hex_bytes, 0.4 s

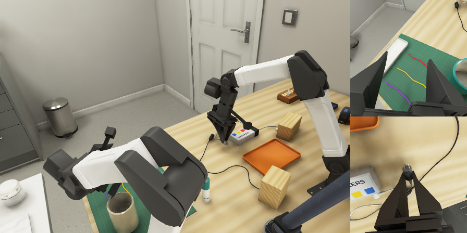R 152 589 728, -26 96 -11, -78 -27 -56, 15. L -203 467 543, 19 46 87, 81 43 -40, 75. Camera 644, -4 54 84, 100 8 0

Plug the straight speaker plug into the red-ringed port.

9477FB92A7AF8755A0F02800800800800800800000
